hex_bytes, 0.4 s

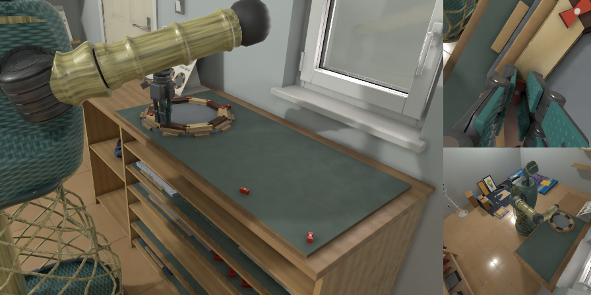R -200 564 1296, 0 100 0, 54 0 84, 14. Base. Camera 625, 2 46 89, 100 -5 0

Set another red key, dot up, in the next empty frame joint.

8097FE802800800800C64800800800
